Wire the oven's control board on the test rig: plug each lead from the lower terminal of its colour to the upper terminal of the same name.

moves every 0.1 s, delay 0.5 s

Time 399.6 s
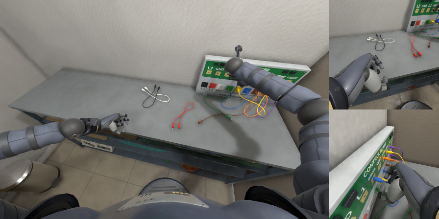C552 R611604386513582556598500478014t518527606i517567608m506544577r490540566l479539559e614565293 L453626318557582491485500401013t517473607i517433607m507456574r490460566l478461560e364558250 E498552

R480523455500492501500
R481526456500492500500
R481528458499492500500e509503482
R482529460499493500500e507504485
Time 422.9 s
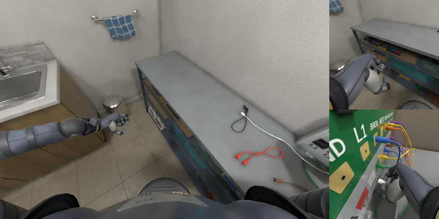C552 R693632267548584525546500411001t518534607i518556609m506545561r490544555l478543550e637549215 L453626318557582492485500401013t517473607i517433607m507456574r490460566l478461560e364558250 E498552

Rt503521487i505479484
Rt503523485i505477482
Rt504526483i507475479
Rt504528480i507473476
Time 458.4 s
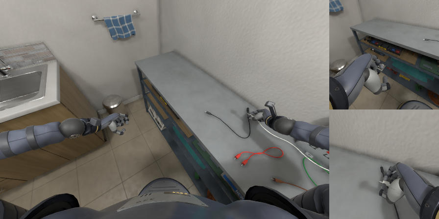C552 R631639345467582546581500558002t517534606i519557609m507546562r490543555l478542551e639554244 L453626318557582492485500401013t517473607i517433607m507456574r490460566l478461560e364558250 E498552

hold
Rt501508496i501492495
Rt500499500i500499500
Rt500498500i500501500
Rt500497500i500503500
Rt500496501i500505500
Rt500492501i499510499m500499504r500498503l500499503
Rt500496500m500499506r500498506
Ri499505499m500500506r500499505l501498506
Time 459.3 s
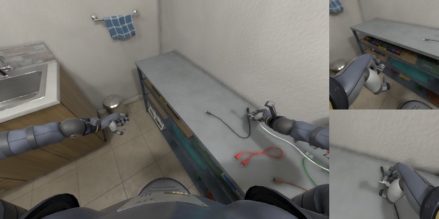C552 R631639345467582546581500558002t517534607i518557609m507546562r490543555l478542551e639554244 L453626318557582492485500401013t517473607i517433607m507456574r490460566l478461560e364558250 E498552

Rm500500506r500499507l500499503
Ri500500499m500499505
R501497497m500499504r500499503l500500502
R504492492m500499503r500500502
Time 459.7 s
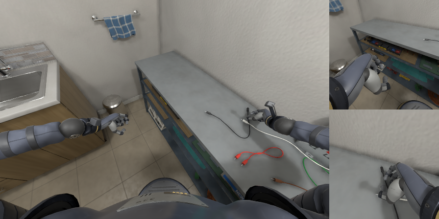C552 R631639345467582546581500558008t517530607i518561609m507546562r490543555l478542551e639554244 L453626318557582492485500401013t517473607i517433607m507456574r490460566l478461560e364558250 E498552

R507488490
R507488491l501500502
R504492494
R502497497
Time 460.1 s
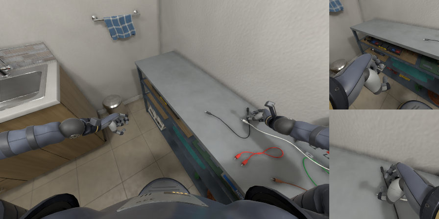C552 R631639345467582546581500558014t517527607i517568608m507544571r490540564l478540556e639554244 L453626318557582492485500401013t517473607i517433607m507456574r490460566l478461560e364558250 E498552

Rl500499501
R500500500
hold
hold
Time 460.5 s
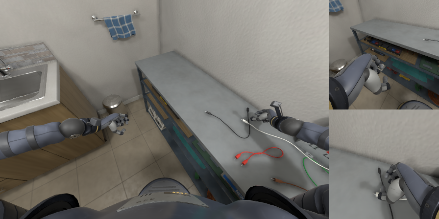C552 R633635342467582546581500558014t517527607i518567607m507543574r490540566l478540558e639553239 L453626318557582492485500401013t517473607i517433607m507456574r490460566l478461560e364558250 E498552

hold
R491495501
R480490502500499500500
R468488502500497500500
R461489503500494500500
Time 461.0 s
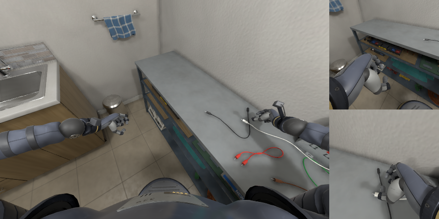C552 R633634341467582546581500558014t517527607i518567607m507543574r490540566l478539560e639552237 L453626318557582491485500401013t517473607i517433607m507456574r490460566l478461560e364558250 E498552

R461491504500489500500
R465494504500484500500
R468495503500482500500
R469495503500481501500
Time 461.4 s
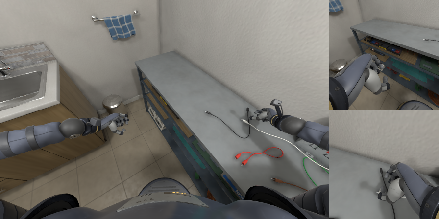C552 R628631342466582546581500559014t517527607i518567607m507543574r490540566l478539560e639552237 L452626318557582492485500401013t517473607i517433607m507456574r490460566l478461560e364558250 E498552

R471495503500482501500
R473497503500484500500
R475497503500487500500
R479498502500490500500
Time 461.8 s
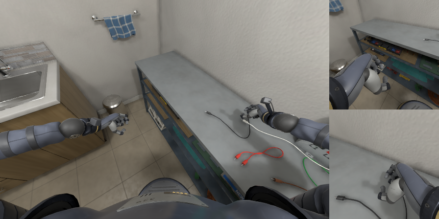C552 R612628343459582539569500572014t517527607i518567607m507543574r490540566l478539560e639552239 L453626318557582491485500401013t517473607i517433607m507456574r490460566l478461560e364558250 E498552

R487499501500494500500
hold
R500499500
hold
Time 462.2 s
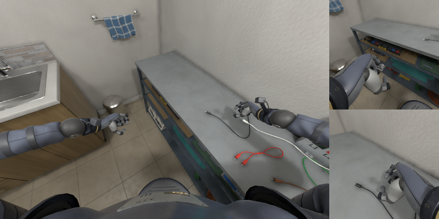C552 R599626344450582528549500587014t517527607i518567607m507543574r490540566l478539560e639553241 L453626318557582492485500401013t517473607i517433607m507456574r490460566l478461560e364558250 E498552

B500500499
B500500490
B500500473
R502500499 L501500500 B500500455
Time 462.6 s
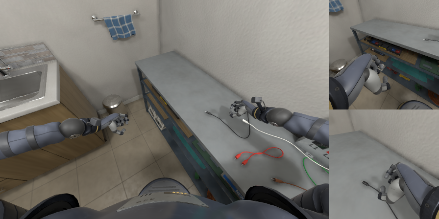C552 R594626344448582524542500591014t517527607i518567607m507543574r490540566l478539560e639553244 L453626318557582492485500401013t517473607i517433607m507456574r490460566l478461560e364558250 E498552

B500500442
L502499500 B500500437
R501500499 B500500439
L500500500 B500500449
R499500500 B500500463
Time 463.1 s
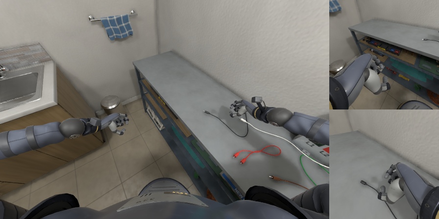C552 R595625344448582524542500591014t517527607i518567607m507543574r490540566l478539560e639553244 L453626318557582492485500401013t517473607i517433607m507456574r490460566l478461560e364558250 E498552

R498500501 B500500481
R498500501
R498500501 L498500500
hold
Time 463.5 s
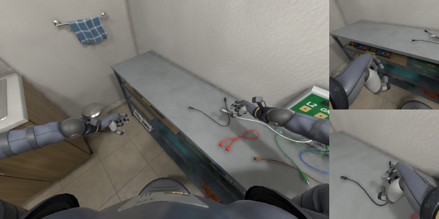C552 R595626344448582524542500591014t517527607i518567607m507543574r490540566l478539560e639553243 L453626318557582491485500401013t517473607i517433607m507456574r490460566l478461560e364558250 E498552

hold
hold
R504501508
R507502517
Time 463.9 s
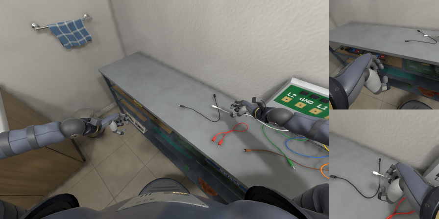C552 R595626344448582524542500591014t517527607i518567607m507543574r490540566l478539560e639553243 L453626318557582491485500401013t517473607i517433607m507456574r490460566l478461560e364558251 E498552

R509505526
R510510531500499500500
R508514531
R504516528
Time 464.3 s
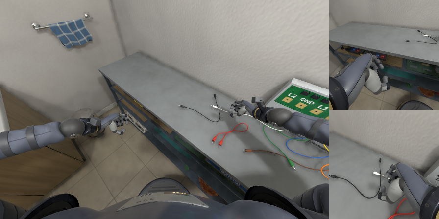C552 R595626344448582524542500591014t517527607i518567607m507543574r490540566l478539560e639553244 L453626318557582491485500401013t517473607i517433607m507456574r490460566l478461560e364558250 E498552

R500516522501500500500
R497515516
R495512510
R495508506
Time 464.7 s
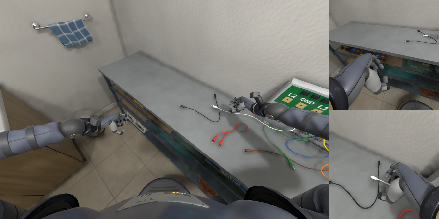C552 R598628354448582523542501591014t517527607i518567607m507543574r490540566l478539560e638556252 L453626318557582492485500401013t517473607i517433607m507456574r490460566l478461560e364558250 E498552

R498504502
hold
hold
hold
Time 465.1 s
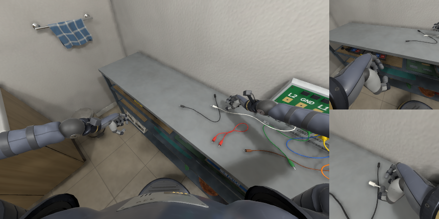C552 R599634363447582524541500591014t517527607i518567607m507543574r490540566l478539560e634559262 L452626318557582492485500401013t517473607i517433607m507456574r490460566l478461560e364558250 E498552

hold
R493507502
R486514505500499500500
R482517507
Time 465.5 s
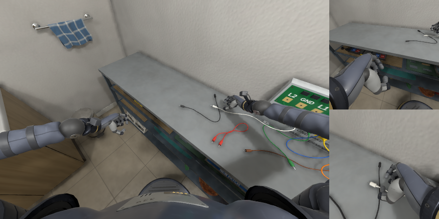C552 R597637365448582524541500591014t517527607i518567607m507543574r490540566l478539560e634561264 L452626318557582492485500401013t517473607i517433607m507456574r490460566l478461560e364558250 E498552

R483515507500499500500
R487514505
R491512504
R494511503
R496509502
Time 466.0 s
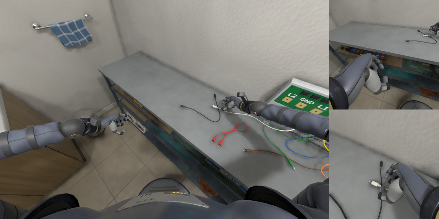C552 R594640366448582523541500591014t517527607i518567607m507543574r490540566l478539560e632563266 L452626318557582492485500401013t517473607i517433607m507456574r490460566l478461560e364558250 E498552

hold
R500501500
hold
hold
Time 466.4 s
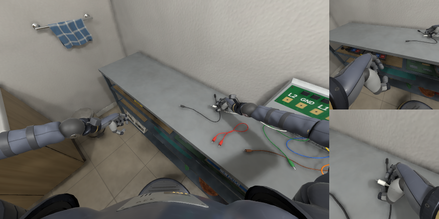C552 R588647369447582523540500592014t517527607i518567607m507543574r490540566l478539560e630569270 L453626318557582492485500401013t517473607i517433607m507456574r490460566l478461560e364558250 E498552

Rt500504499i500496500
Rt500505499i500495500
Rt500504500
Ri500495500
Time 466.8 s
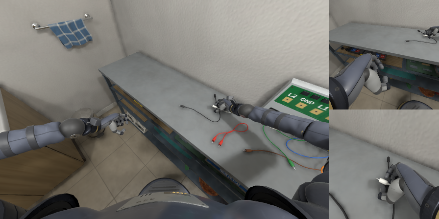C552 R587649369447582523540500592014t517527607i518567607m507543574r490540566l478539560e629571271 L453626318557582492485500401013t517473607i517433607m507456574r490460566l478461560e364558250 E498552

Rt500501500i500495500
Rt500502500
Rt500503500i500495500
Rt500503500i500499500
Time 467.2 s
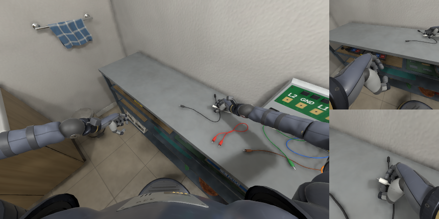C552 R587649369447582523540500592009t517530606i518564608m507543574r490540566l478539560e629571271 L453626318557582492485500401013t517473607i517433607m507456574r490460566l478461560e364558250 E498552

Rt501501499i501498499
Rt501505497i501494497m500500498r500500498l501501498
Rt501507496i502491496m500500497r500500497
Rt501508496m500500497l501500497
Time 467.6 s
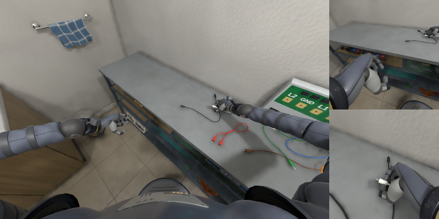C552 R587649369447582523540500592004t517532606i518559608m507543574r490540566l478539560e629571271 L453626318557582492485500401013t517473607i517433607m507456574r490460566l478461560e364558250 E498552

Rm500500497r500500497l501500497
Ri501492496m500500497r500500497
Rt501508497m500500497r500500497l500500498
Rm500500497r500500497l500500498
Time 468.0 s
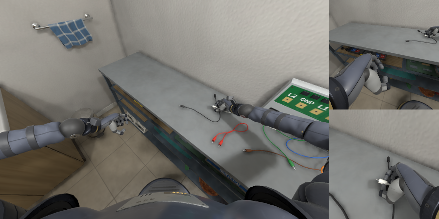C552 R587649369447582523540500592002t518533606i519558608m507543574r490540566l479539559e629571271 L453626318557582492485500401013t517473607i517433607m507456574r490460566l478461560e364558250 E498552

hold
Rt501511495i501489494m500500497r500501498l500501498
R500498500t502520488i503481487m500501498
R500496500t504528480i506474479m500501498
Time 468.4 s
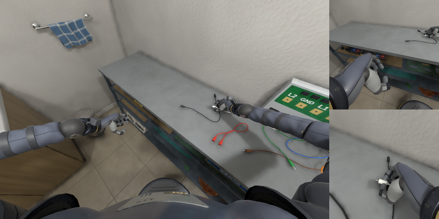C552 R587649369447582523540500592001t518534606i519557608m507543570r490540562l479539556e629571271 L453626318557582492485500401013t517473607i517433607m507456574r490460566l478461560e364558250 E498552

R502492499t504527481i506475480m500501498r500501498l500501499
R504489498t503524484i505477483m500501498l500501498
R507485496t503520488i504480486m500500497r500501497
R510484493t502515491i503484489m500501498l500501498
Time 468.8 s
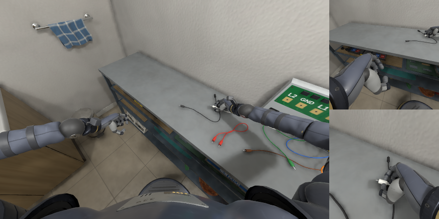C552 R587649369447582523540500592001t517534606i518557608m507543566r490540559l479540553e629571271 L453626318557582492485500401013t517473607i517433607m507456574r490460566l478461560e364558250 E498552

R512485493t502514492i503485490r499501499
R509488494r499502500e505486494
R505492496
hold
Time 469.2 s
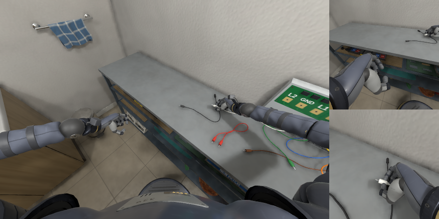C552 R588646369447582523540500592001t517535606i518557609m507545563r490541557l478541552e630569270 L453626318557582491485500401013t517473607i517433607m507456574r490460566l478461560e364558250 E498552

R500500500
R500500500m500499501l500500501
hold
hold
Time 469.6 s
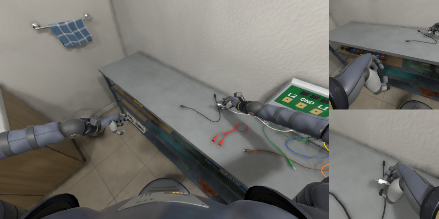C552 R592640366447582523540500592002t517535607i519557609m507546561r490543555l478542550e632564266 L452626318557582492485500401013t517473607i517433607m507456574r490460566l478461560e364558250 E498552

hold
R504495497
R508489494
R511481491500501500500
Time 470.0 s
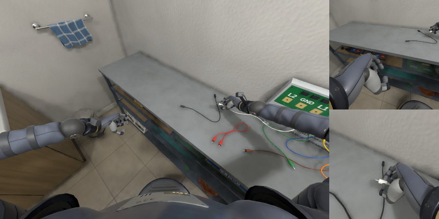C552 R593639366447582523540500592001t517535606i519557609m507545562r490544556l478542550e633563266 L453626318557582491485500401013t517473607i517433607m507456574r490460566l478461560e364558250 E498552

R513476487500502500500
R515472484500506500500
R516469481500510500500
R517468479499513500500
R517468479499516500500t502516491i503484489
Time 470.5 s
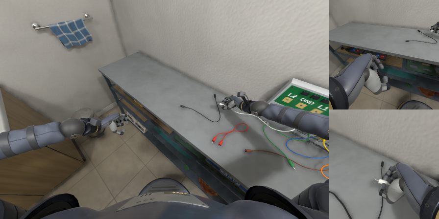C552 R594638365447582523540500592001t517535606i519557609m507545562r490544556l478542551e634561264 L453626318557582491485500401013t517473607i517433607m507456574r490460566l478461560e364558250 E498552

R517469478500518499500t503519488i504481486
R518470477500518499500t503522486i505479484
R518470477499518500500t503524484i505477481
R518471477499518500500t504526481i506475478
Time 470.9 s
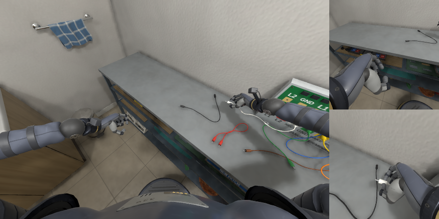C552 R601625358450582527548500588001t517535606i519557609m507545562r490544556l478542551e637556253 L453626318557582491485500401013t517473607i517433607m507456574r490460566l478461560e364558250 E498552

R518473475499518500500t505529479i507473476e500497474
R519474475499517499500e500501475
R520476474499517499500e497499477
R521476474499518500500i507472475e497497480
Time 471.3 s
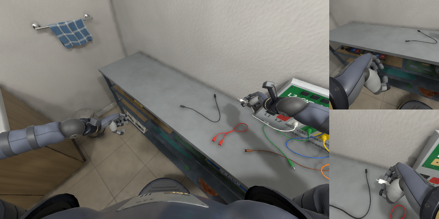C552 R609612349459583539569500573001t517535606i518557609m507545562r490544556l478542551e639551239 L453626318557582491485500401013t517473607i517433607m507456574r490460566l478461560e364558250 E498552

R522478473499518500500e497499479
R522479473499518500500
R522482472499518500500
R523484472499518500500
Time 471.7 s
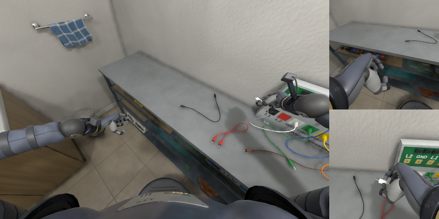C552 R617600339471583547585500552001t517536607i518558609m507545562r490544556l478542551e639549228 L453626318557582491485500401013t517473607i517433607m507456574r490460566l478461560e364558250 E498552

R524486472499518500500
R525489472499518500500
R526493472499518500500
R526495472498518500500
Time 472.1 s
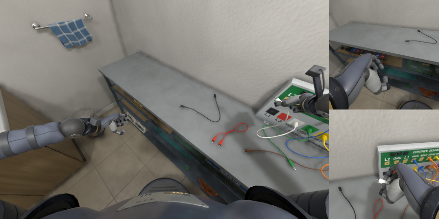C552 R627590327485584553596500527001t517536607i518558609m507545562r490544556l478542551e638549219 L453626318557582491485500401013t517473607i517433607m507456574r490460566l478461560e364558250 E498552

R526498472498519500500t503525482i506474478m500501500
R526502473499519500500t503521486i506477483m500501498r500501498l500500499
R527506474499518500500t502517489i504481486l500501498
R527509475499518500500t502513492i504484489m500500499r500500499l500500499e498503493
